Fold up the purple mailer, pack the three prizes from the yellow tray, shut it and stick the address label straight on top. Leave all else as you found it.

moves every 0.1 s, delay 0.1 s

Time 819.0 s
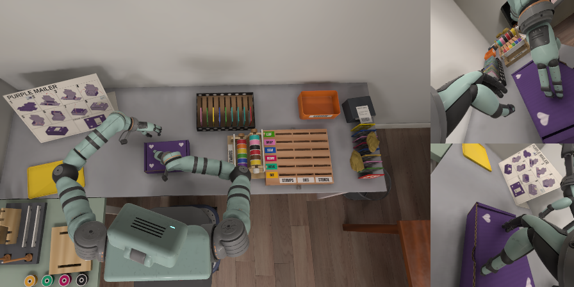C574 R437830323499600500419499558081t513490603i518588605m503588605e529797295 L424813350517598491404514474026t513480605i518441605m504442605e348767292

L470483482501490504500
R501496500500500500500 L480488487501494503500e481483485
R501490500 L493495495500498501500
R500479499500502500500m500501500 L500498499
R500469498500505500500
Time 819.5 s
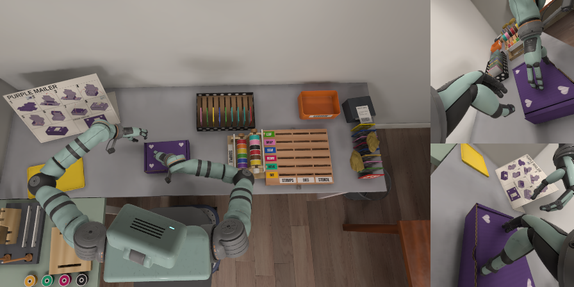C574 R437828323496600503419495558081t513490603i518588605m503586606e530796296 L414808344513599495408510463026t513480605i518441605m504442605e339760285

R500475497500505500500m500502499
R500488498
hold
hold
hold
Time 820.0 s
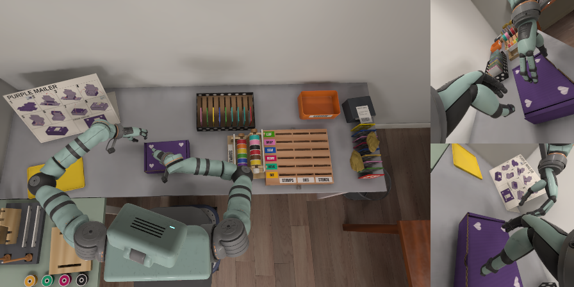C574 R437820323496600503422495562081t513490603i518588605m503589605e528794298 L414808344513599494408510463026t513480605i518441605m504442605e339760285

hold
R512480503503499505500t500508501i500495501m500496500 L507492499501503502500
R524461507507499509500t500513501i500489501m500490500 L514486499502506503500
R530456509509499511500t500515501i500487500m500488500 L517484499502506504500
R533459511509499512500t500512500i500489500m500488500 L517484499502506504500
R538466514509499512500t500511500i500490500m500488500 L516484499503506504500
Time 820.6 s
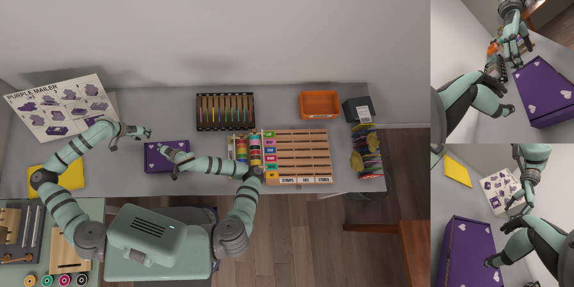C574 R448803328480597514423476559058t513505605i518574605m503577605e544790296 L420802344507600496404506472026t513480605i518441605m504442605e343757290

R543474516509500512500t500513500i500488500m500488500 L516485499503507504500
R546482518509500511500t500512500i500489500m500488500 L516485499502507504500
R548488519509499511500t500504500i500490500m500489500 L514486499502506504500
R550491519508499511500t500503500m500495500e539491463 L509490499
R549492519508499511500t500499500i500498500m500501500
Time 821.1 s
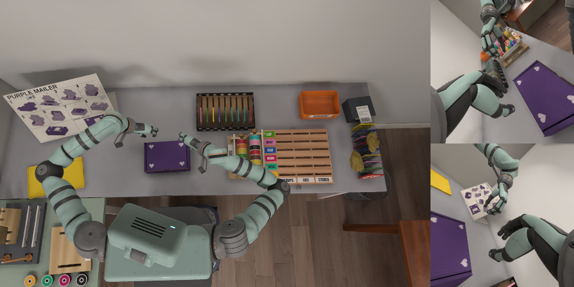C574 R472794338460587528431451553031t513517605i518560606m504561605e568785279 L427795345500600500402500483026t513480605i518441605m504442605e348753295

R548493519509499511500t500509498i500494498m500499499 L500499499500500500500
R548492519509499511500t500502500i500499500m500498500e526474475
R547492520508500511500t500504499i500497499m500498500e513496477 L499499499
R547492521508501510500t500499501i500502501
R547493519508500510500m500499500
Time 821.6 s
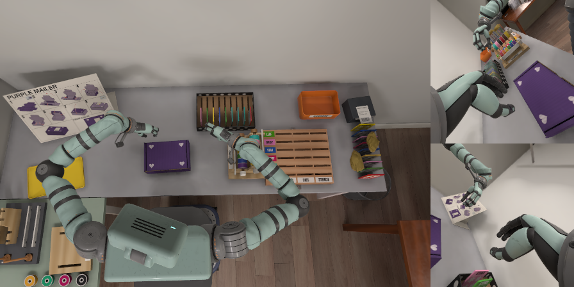C574 R499789350443572540442430543025t513521604i518557605m504560605e578782264 L427795345500600500402500483026t513480605i518441605m504442605e348753295

R547493518509499511500
R547493518509499511500i500501500
R544493517509499511500
R527496511506500507500
R508498503
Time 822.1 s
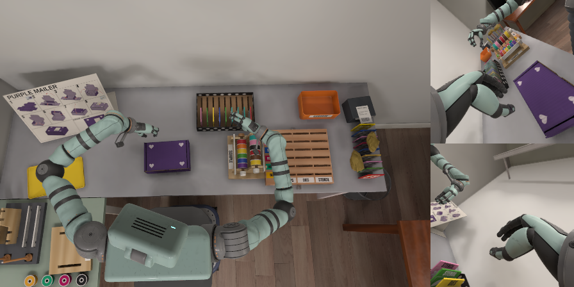C574 R522786360431553549457415531026t513520605i518559605m504559605e569797263 L427795345500600500402500483026t513480605i518441605m504442605e348753295

hold
hold
hold
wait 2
R498499499
hold
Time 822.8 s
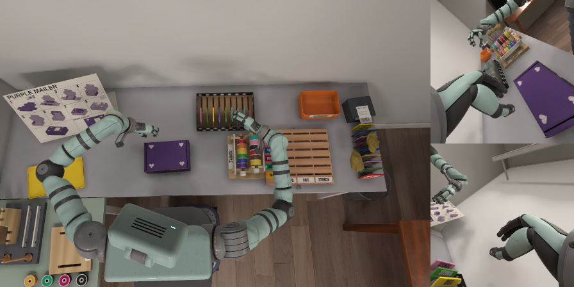C574 R522786360431553549457415531026t513520605i518559605m504559605e569797263 L427795345500600500402500483026t513480605i518441605m504442605e348753295

hold
R499498499
hold
B500499500
B500495500
B500489500
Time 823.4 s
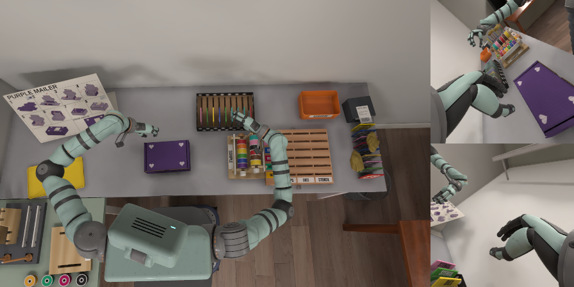C574 R522785360431553549457415531026t513520605i518559605m504559605e569797263 L427795345501600500402500483026t513480605i518441605m504442605e349753295

B500483500
B500477500
B500471500
B500465500
B500460499
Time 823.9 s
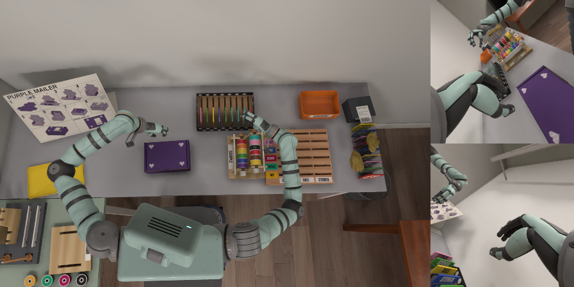C574 R536785360431553549457415531026t513520605i518559605m504559605e583797263 L441795345501600500402500483026t513480605i518441605m504442605e363753296

B500456499
B500451500
B500446500
B499443499
B499440499
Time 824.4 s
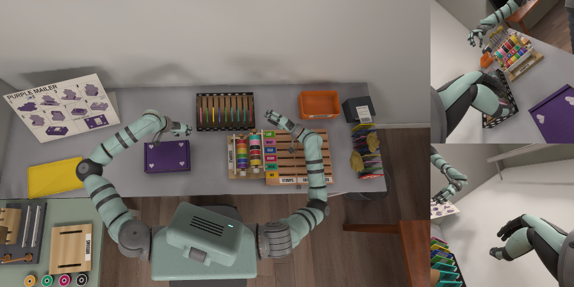C574 R564786361431553549457415531026t513520605i518559605m504559605e612797263 L470795346500600500401500483026t513480605i518441605m504442605e392753297

B500436500
B500433500
B500431499
B500430499
B500429500
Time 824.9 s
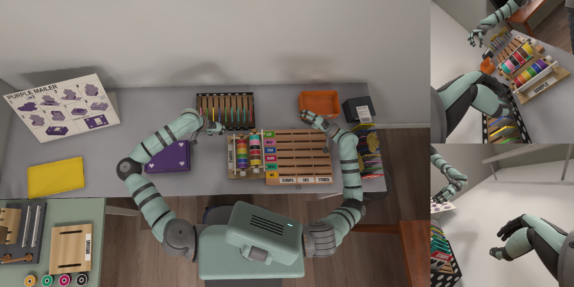C574 R606786362431553549457415531026t513520605i518559605m504559605e649797264 L512795347500600500401500483026t513480605i518441605m504442605e429753298

B500429500
B500429499
B500428499
B500430500
B500432500
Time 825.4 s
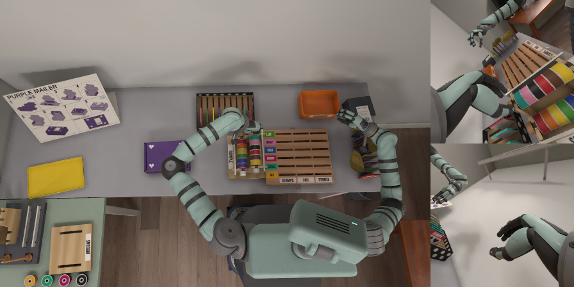C574 R646786362431553549457415531026t513520605i518559605m504559605e689797265 L552795347500600500401500483026t513480605i518441605m504442605e469753299

B499433499
B499436499
B500439500
B500443500
B500446499
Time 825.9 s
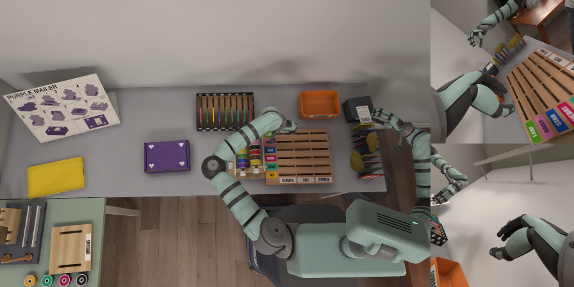C574 R681786362431553549457415531026t513520605i518559605m504559605e724797265 L586795348500600500401500483026t513480605i518441605m504442605e504753299

B500450499
B500455500
B500461500
B500466500
B500471500
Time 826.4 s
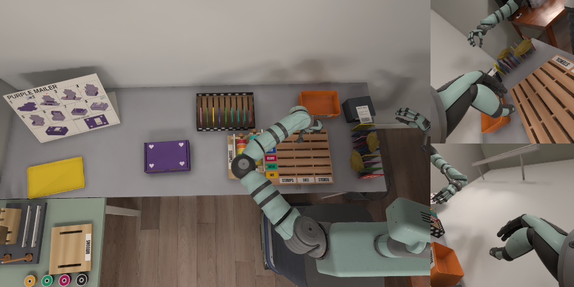C574 R702786363431553549457415531026t513520605i518559605m504559605e748797265 L608795348500600500401500484026t513480605i518441605m504442605e528753300

B500477500
B500483500
B500488500
hold
hold
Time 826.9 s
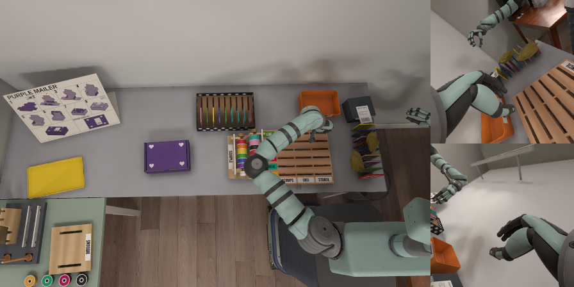C574 R711786363431553549457415531026t513520605i518559605m504559605e756797265 L616795349500600500401500484026t513480605i518441605m504442605e537753300

hold
hold
hold
hold
hold
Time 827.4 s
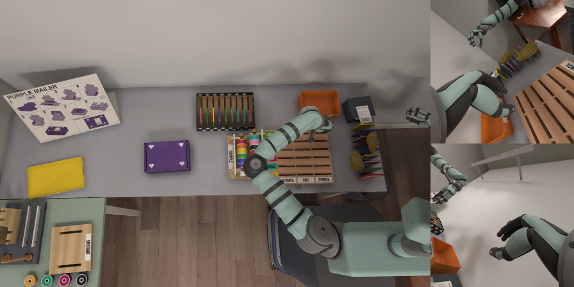C574 R710786363431553549457415531026t513520605i518559605m504559605e756797265 L616795349500600500401500484026t513480605i518441605m504442605e537753300

hold
hold
R498517501500497500500e485513506
R497536504500495500500e476519511
R497542506500494500500e474517514
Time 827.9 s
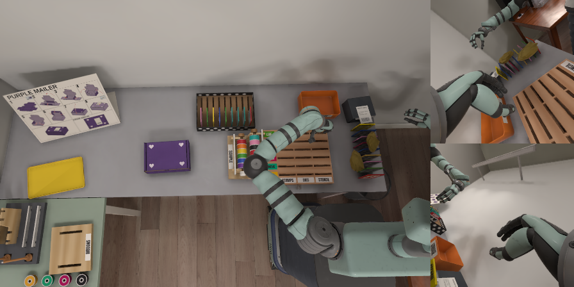C574 R709794364429553547456415530026t513520605i518559605m504559605e751801267 L615795348500600500401500483026t513480605i518441605m504442605e537753300

R497541506500494500500e475513517
R497541505500494499500e474510519
R495540505500494499500e474506521
R491539506500496499500e472505521
R488536506e475503518
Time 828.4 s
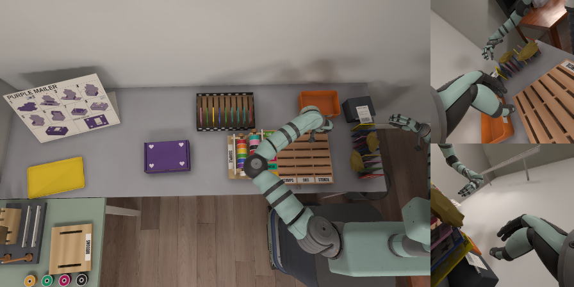C574 R707818367424552539453415524026t513520605i518559605m504559605e736807277 L616795348500600500401500483026t513480605i518441605m504442605e536753300

R491521503
R497505500
R499499499
R500498499500500500500
hold
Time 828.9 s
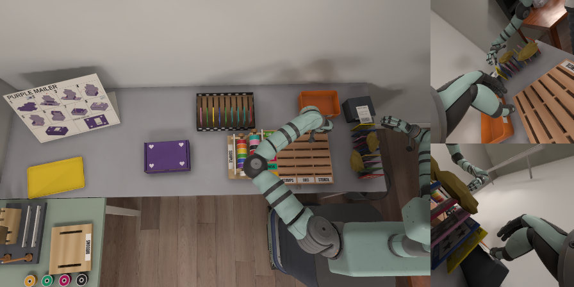C574 R705823368424553539453415524026t513520605i518559605m504559605e732807279 L616795348500600500401500484026t513480605i518441605m504442605e536752300

hold
hold
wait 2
R501497498
hold
R500498499
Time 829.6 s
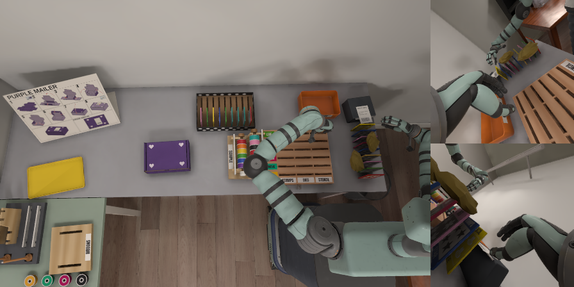C574 R705823368425553539453415524026t513520605i518559605m504559605e733807279 L615795348500600500401500484026t513480605i518441605m504442605e536753300

hold
hold
R496510502500499500500
R492520504500498500500
R487517506500498500500e484493519
R484508507e485496515
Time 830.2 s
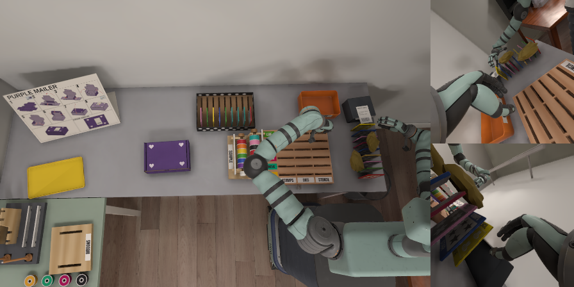C574 R702830371423552537453415523026t513520605i518559605m504559605e728805285 L616795349500600500401500484026t513480605i518441605m504442605e537753300

R483502506e488497510
R484499506t500504500i500497500m500498501
R486498505t500506500i500495500m500496501
R488498504t500506500i500495500m500495500
R493498502t500506500i500494500m500494500
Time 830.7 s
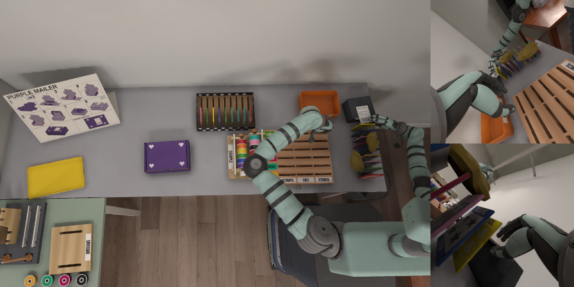C574 R693831374423553537452415523016t513526605i518554606m504555606e723804289 L615795348500600500401500484026t513480605i518441605m504442605e536752300

Rt500506500i500494500m500494500
Rt500506500i500494500m500494500
Rt500506500i500494500m500494500
Rt500506500i500494500m500494500
Rt500506500i500494500m500494500
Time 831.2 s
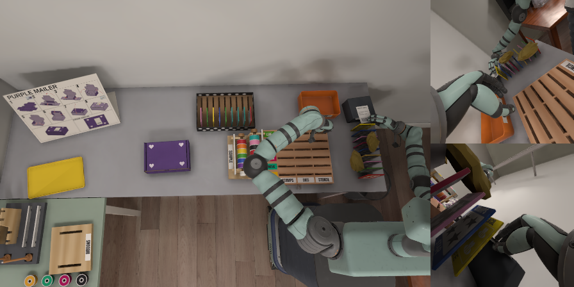C574 R693831375424553537452415523002t513533605i518547606m504547606e723804289 L615795348500600500401500484026t513480605i518441605m504442605e536752300

Rt500503499i500497499m500498499
Rt500506497i499496498m500497498
R500498499t501510496i499494497m500496497
R500496499t501511495i499496497m500495497
hold
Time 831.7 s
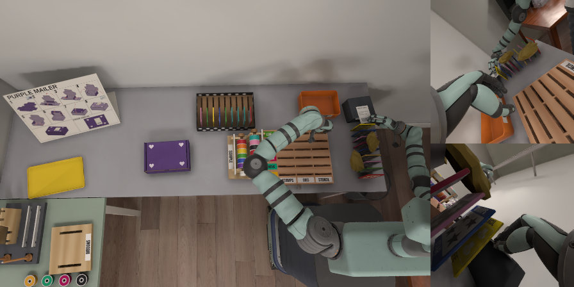C574 R693830375424553537452415523000t513534605i517543606m503547606e723804289 L615795349500600500401500483026t513480605i518441605m504442605e536753300

hold
Ri500495497
Rt501508497i500494497
R501497498
R501492499
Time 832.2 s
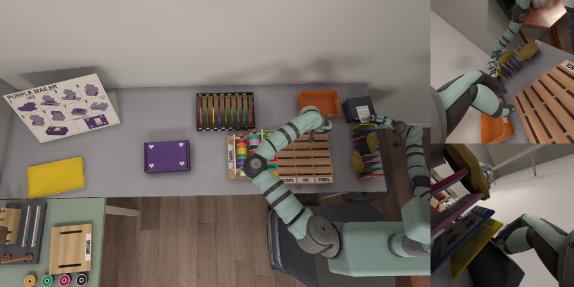C574 R693830375424553537452415523000t512536604i517545605m503547605e723804289 L615795349500600500401500484026t513480605i518441605m504442605e536752300

R501485500
R500476502
R499468505
R498461507
R498459506
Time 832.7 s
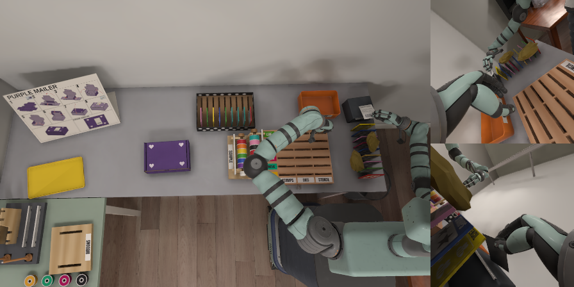C574 R693814378424553537452415523000t513536604i517545605m503546605e725804288 L616795348500600500401500484026t513480605i518441605m504442605e536752300

R498472502
hold
R500498499
hold
R501495498
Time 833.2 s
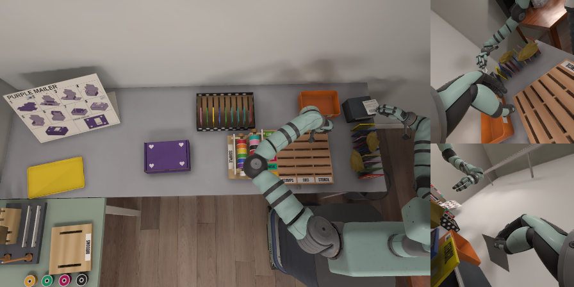C574 R692810378424553537452415523000t513536604i517545605m503546605e726804288 L615795348500600500401500484026t513480605i518441605m504442605e536753300

R505478492
R510460486
R517455482
R523457481
R530462481
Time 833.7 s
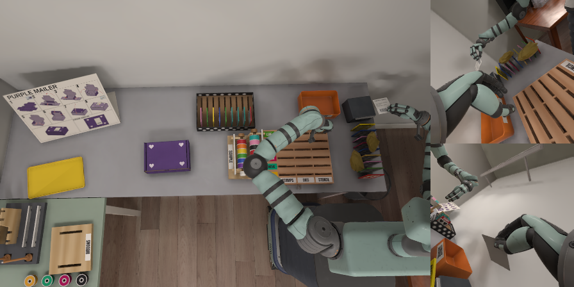C574 R700791372424553537452415523000t513536604i517545605m503546605e736803282 L615795348500600500401500484026t513480605i518441605m504442605e536752300

R532468482
R520481489
R506493496
hold
hold
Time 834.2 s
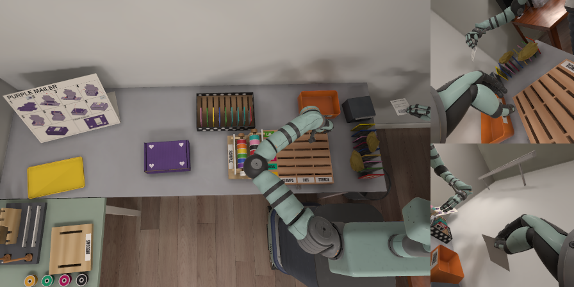C574 R709783367424553537452415523000t513536604i517545605m503546605e743801280 L616795349500600500401500483026t513480605i518441605m504442605e536753300

hold
hold
B500503500
B499508500
B499514500
R495497498 B498520500
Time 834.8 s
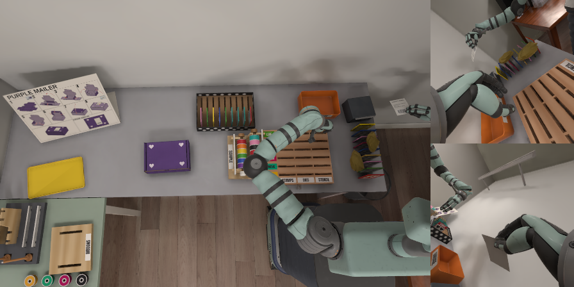C574 R707784367423553537453415523000t513536604i517545605m503546605e739801279 L614795348500600500401500484026t513480605i518441605m504442605e533753300

B498526500
B498531500
B497536500
B496541501
B496546501
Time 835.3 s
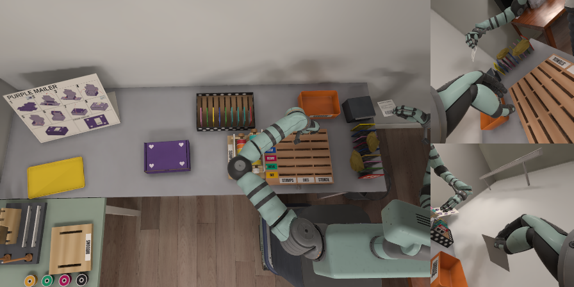C574 R690783365423553537453415523000t513536604i517545605m503546605e721801277 L597795347500600500401500483026t513480605i518441605m504442605e515753298

B496551500
B496555500
B495558501
B495561501
B495564500
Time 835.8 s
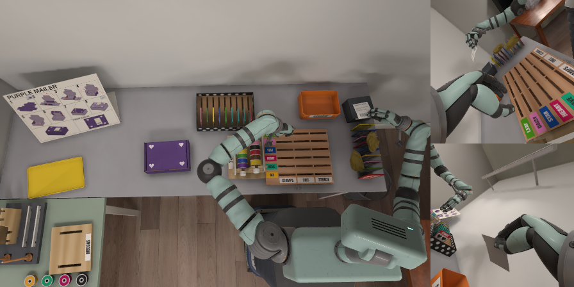C574 R659783362423553537452415523000t513536604i517545605m503546605e690801275 L566795344500600500401500483026t513480605i518441605m504442605e484753294

B494566500
B494568500
B494570501
B494572501
B494572500
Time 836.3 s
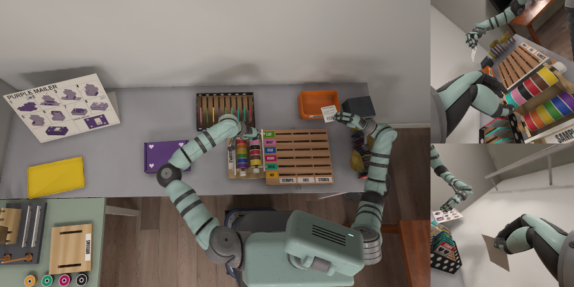C574 R621783358423553537452415523000t513536604i517545605m503546605e651801271 L528795339500600500401500483026t513480605i518441605m504442605e445752290

B494571500
B494571501
B494570501
B495569500
B495567500
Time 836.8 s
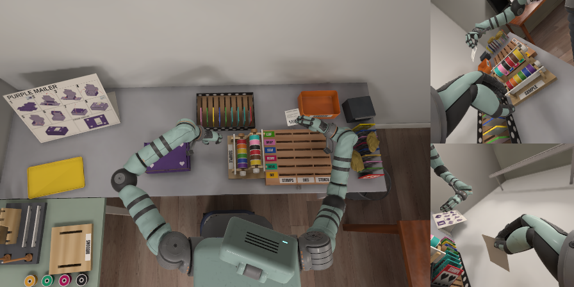C574 R581783354423553536452415523000t513536604i517545605m503546605e612801267 L488795335500600500401500483026t513480605i518441605m504442605e406753286

B494565501
B494562501
B495559500
B496556500
B496552500
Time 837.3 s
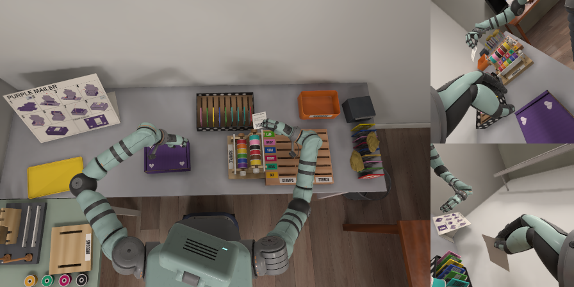C574 R546783351423553536452415523000t513536604i517545605m503546605e578801263 L453795331500600500401500483026t513480605i518441605m504442605e372753282

B496547500
Rt501507498i500493498m501495498 B496543501
B497538501
B498533500
B498527500
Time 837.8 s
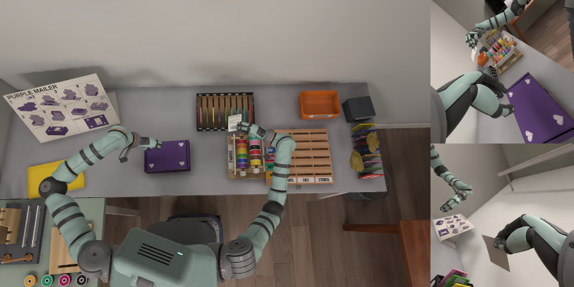C574 R521783348423553536452415523000t513536604i518544605m504545605e555801261 L428795329501600500402501483026t513480605i518441605m504442605e349753280

B498522500
B498516500
B499510500
B500505500
hold
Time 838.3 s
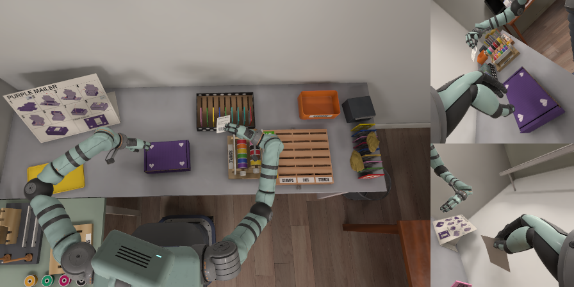C574 R512783347423553536452415523000t513536604i518544605m504545605e547801260 L419795328501600500402501483026t513480605i518441605m504442605e341753279

hold
hold
hold
hold
hold
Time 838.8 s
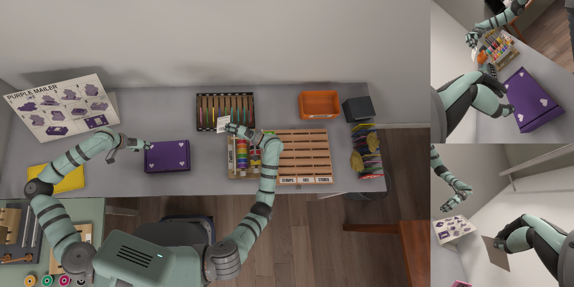C574 R512783347423553536452415523000t513536604i518544605m504545605e547801260 L420795328500600500402500483026t513480605i518441605m504442605e341753279

hold
hold
R480503492 L505506505
R461508486499500500500 L510513512
R454510484499500501500 L511516514
